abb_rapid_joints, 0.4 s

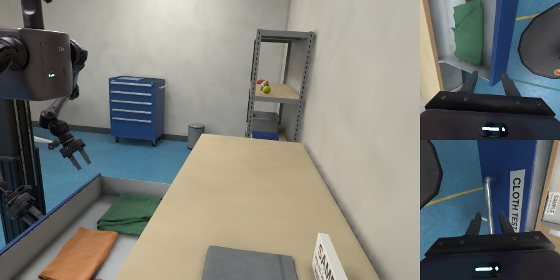R joints -27 30 -73 69 66 -1 -40, 138 -205 711, 79 0 -62, 62 0 79, 39. L joints -37 35 -67 116 62 -27 -76, 156 101 845, 57 -5 -82, -82 0 -57, 55. Torso joints 866. Base. Camera 928 -1123 1417, -12 95 -29, 99 14 6
T_ROB_R: MoveAbsJ [-27.2,30.2,-73.1,69.0,65.7,-1.2,-40.1], vmax, fine, tool0;
T_ROB_R: g_MoveTo 39.2;
T_ROB_L: MoveAbsJ [-37.2,35.1,-66.8,115.8,62.1,-26.9,-76.0], vmax, fine, tool0;
T_ROB_L: g_MoveTo 54.8;
Set_torso [865.8];
Set_base [0.0,0.0,0.0];

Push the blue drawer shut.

T_ROB_R: MoveAbsJ [-25.2,29.1,-72.0,66.3,63.2,-1.2,-38.8], vmax, fine, tool0;
T_ROB_R: g_MoveTo 36.2;
Set_base [0.0,0.1,0.0];
